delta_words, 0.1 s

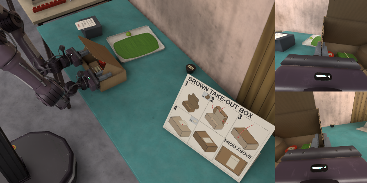R -153 1148 1090, 87 -3 50, 50 4 -86, 16. L -266 1149 1266, 82 -3 57, 57 -3 -82, 2. Base. Camera 1254, 0 77 64, 100 0 0

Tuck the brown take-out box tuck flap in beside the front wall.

R left 17 down 1 near 11 L away 1 tipaway 0 close 2 B500500500
